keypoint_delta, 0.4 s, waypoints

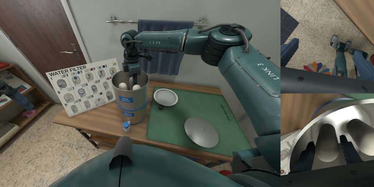R -39 322 417, 0 100 0, 36 0 -93, 50. L -439 260 181, 0 100 1, 95 0 31, 110. Base. Head -8 45. Camera 565, 0 70 71, 100 0 0

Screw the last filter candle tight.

R500500499457499459539500544 L500500500 E500500
